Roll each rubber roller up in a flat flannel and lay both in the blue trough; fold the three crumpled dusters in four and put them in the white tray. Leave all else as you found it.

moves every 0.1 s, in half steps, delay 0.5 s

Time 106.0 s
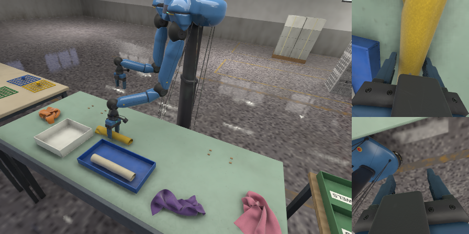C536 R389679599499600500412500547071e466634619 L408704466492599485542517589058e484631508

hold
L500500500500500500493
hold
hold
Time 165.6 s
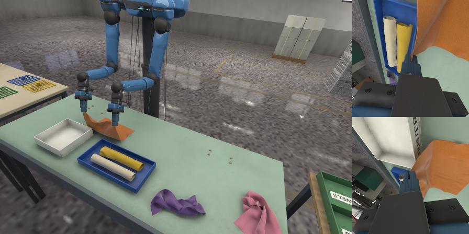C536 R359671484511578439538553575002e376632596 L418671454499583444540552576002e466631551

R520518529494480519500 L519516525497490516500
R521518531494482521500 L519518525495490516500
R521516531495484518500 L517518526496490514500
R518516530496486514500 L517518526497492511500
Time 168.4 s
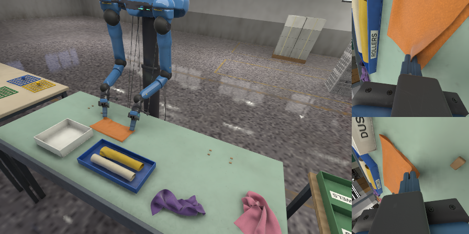C536 R378702515513570429488572569002e385633630 L436703481489570429511572569002e489633581

R500500500500500500510 L500500500500500500510
R500500500500500500505 L500500500500500500505
R500500500500500500508 L500498500500500500508
hold
L500500500
R500498500
R500498500500500500503
L500500500500500500503
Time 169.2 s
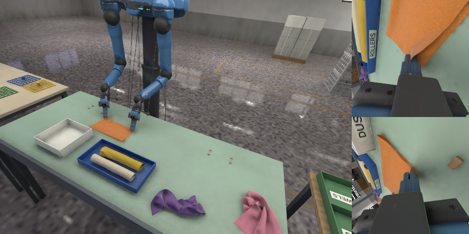C536 R378703515513570429488572569002e385633630 L436703481489570429511572569002e489633581

hold
hold
L501500502
R500498506 L502500506
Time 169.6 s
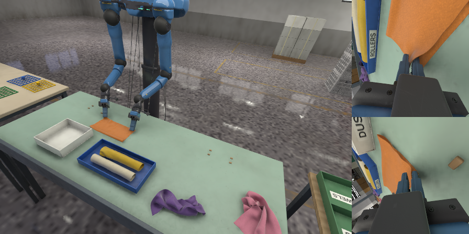C536 R378703515513570429488572569010e385633630 L436703481489570429511572569010e489633581

R498498513 L504498511
R497496522 L506496519
R496492527498500501503 L506494523500500500503
R497490524 L505490522
R497488516501498502505 L506488519500500500505
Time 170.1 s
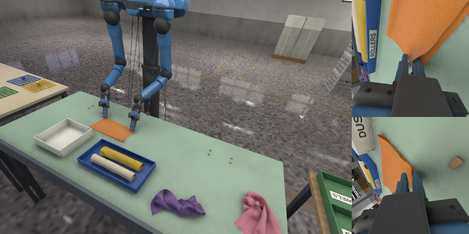C536 R378703515513570429488572569013e385633630 L436703481489570429511572569012e489633581

R501482508506498504500 L509482514503500501500
R504472501509496510504 L513472508507502502504
R510462497517492513500 L520460504513502500500
R511454496521490518503 L523454501517504501503
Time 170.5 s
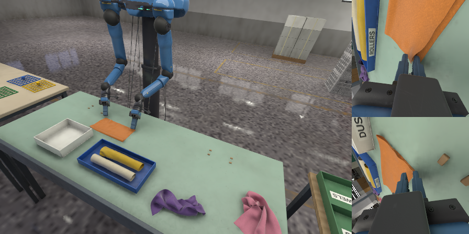C536 R377701520513569429488572568014e386632634 L437702485489570429511572569013e491632584

R513456496523488520500 L525458498520504502500
R515464495523486520504 L524464496520504502503
R516476493522484516500 L519474494518502503500
R518486486519482515503 L518484492518500505500
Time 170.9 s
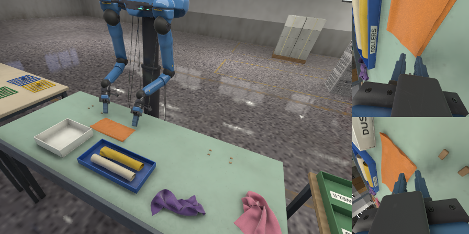C536 R378696521511574433483567572022e386632636 L440697488488572432511569571022e494631588

R523490480519480515500 L518488490520498504500
R527490474521478512504 L520490489520496504504
R530490469521476512500 L519492487521496506500
R531492467521476512504 L518490486521494506500
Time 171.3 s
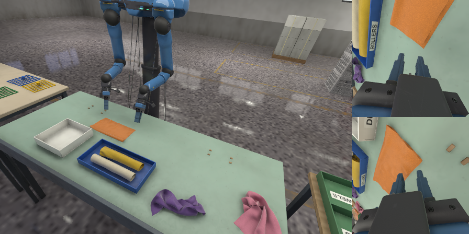C536 R381688521505584446468553579029e383633632 L445689488485580442512559579028e492631591

R533492464522474510500 L519492487523492505500
R532492462521474508503 L519494487523492505504
R531492460519474506500 L517494486521492506500
R531492460519474506503 L517492486521490506500
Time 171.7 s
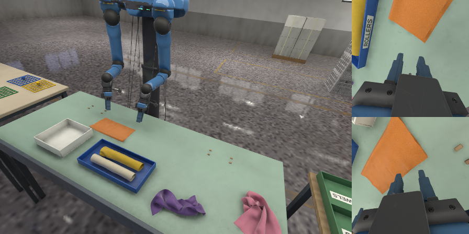C536 R386685516503592462449534579036e382634620 L449686486482588456509546588032e486632588

R532492462518474505500 L517492486520490504500
R530494463518476503503 L513494487520492504503
R527494466516478503500 L511496488518492503500
R524494471513480502500 L511496490516492503500
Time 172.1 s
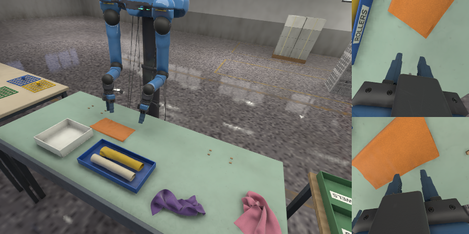C536 R393684508501597477432517571043e383633602 L454684483480593470502531595036e482634580

R520494477513482500500 L510496492513494502500
R515494482511486501500 L508494493511496501500
R510496491
hold
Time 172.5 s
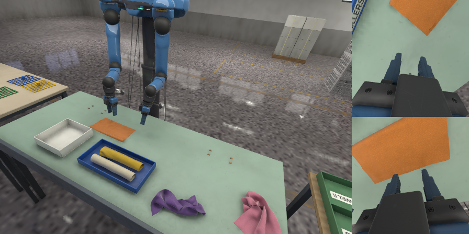C536 R400682499501600491419506559049e387629585 L457682480478596483495516599039e480634570

L501498502
hold
hold
hold
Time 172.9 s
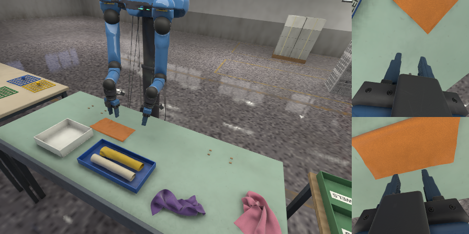C536 R404681494500600500413500548049e389624573 L459682478477597491490506599039e479634563

R494524489500498500503
R487548481500496500500
R484560476500496500500
R484564476500496500500
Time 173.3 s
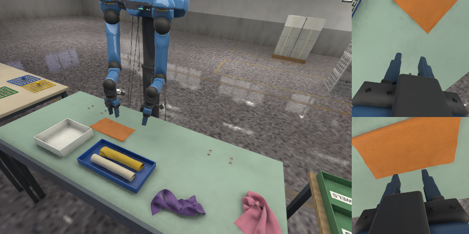C536 R404681494500600500413500549049e390623573 L459681478477597491490506599039e479634562

R487562479498496501500
R491554486
R496542493
R499532498
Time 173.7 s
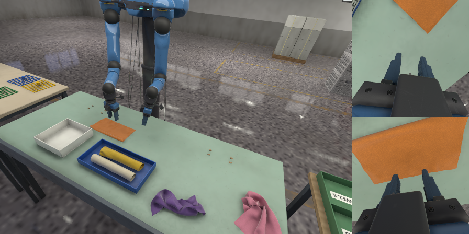C536 R403688491500600501412500547052e390622570 L459681478477597491490507599039e479634562

R500522500
R500512500
R500506500
R500504500
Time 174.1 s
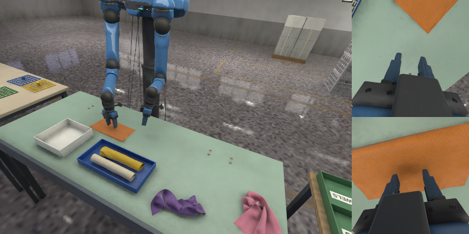C536 R400700488500600500411500545052e389617563 L459681478477597491490507599039e479634562

hold
hold
hold
R500504500502500499496
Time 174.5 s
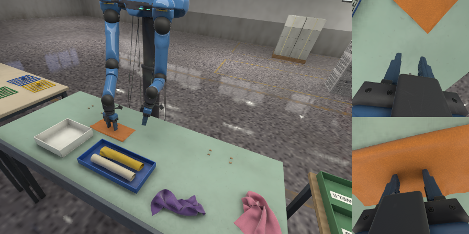C536 R400706487500600500411500545052e390615560 L459681478477597491490507599039e479634562

hold
hold
R499504503
hold
hold
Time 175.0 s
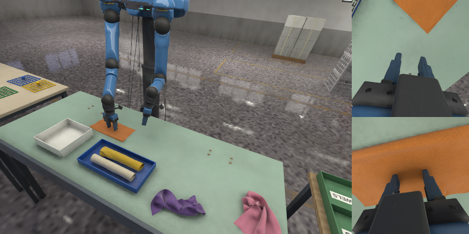C536 R400706487500600500411500545052e390615560 L459681478477597491490507599039e479634562

R499504503500500500496
hold
R499504503500500500497
hold
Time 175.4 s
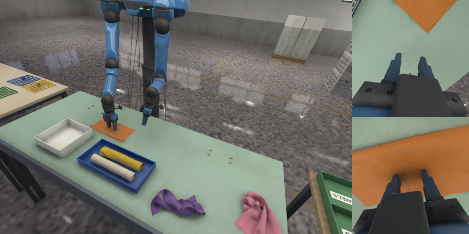C536 R400706487500600500411500545048e390614559 L459681478477597491490507599039e479634562

hold
R501504502500500500497
hold
hold
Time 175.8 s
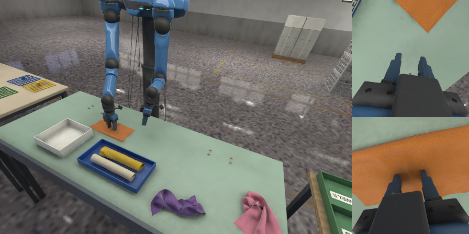C536 R400706487500600500411500545044e390615559 L459681478477597491490507599039e479634562

R499504503500500500496
hold
hold
R501504502502500499496
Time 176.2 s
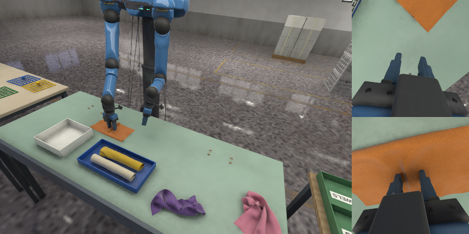C536 R400706487500600500411500545039e390615559 L459681478477597491490507599039e479634562

hold
R501504502499500498497
hold
hold
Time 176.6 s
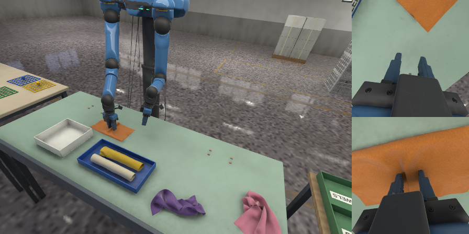C536 R400706487500600500411500545035e390615559 L459681478477597491490507599039e479634562

hold
R501504502500500500497
R501504502500500500508
hold
